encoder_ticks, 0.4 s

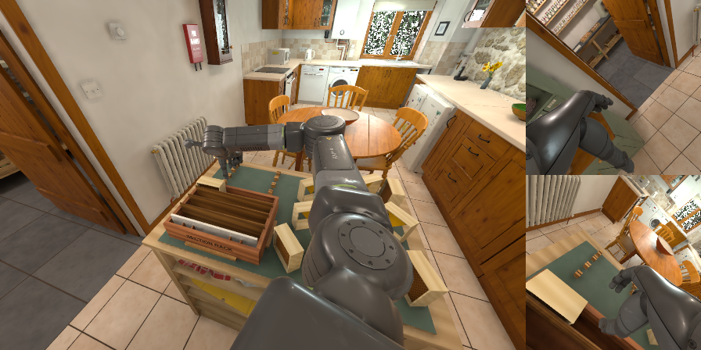R joints 94 70 -100 96 52 -87 97, 475 -507 177, 0 -3 -100, 38 -92 3, 55, tips 15 12 124, 24 81 125, 6 82 125, -10 39 62, -21 38 58. L joints -14 128 36 76 118 -76 10, 458 428 531, 0 -1 -100, -100 0 0, 96, tips 15 12 123, 21 -106 124, 4 -106 125, -13 -107 122, -28 -104 102. Torso joints 371. Base. Head -57 38. Camera 39 -73 626, 42 -66 -62, -84 -54 0
3115,2842,905,3140,2637,1056,3150,55,15,12,124,24,81,125,6,82,125,-10,39,62,-21,38,58,1885,3499,2458,2916,3390,1183,2157,96,15,12,123,21,-106,124,4,-106,125,-13,-107,122,-28,-104,102,371,0,0,2048,1397,2479

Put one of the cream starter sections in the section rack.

3122,3114,933,3287,2630,1169,2938,55,15,12,124,24,82,125,6,82,125,-10,40,65,-21,39,59,1884,3506,2461,2905,3394,1177,2153,96,15,12,123,21,-106,124,4,-106,125,-13,-107,122,-28,-104,102,366,0,0,2048,1397,2479
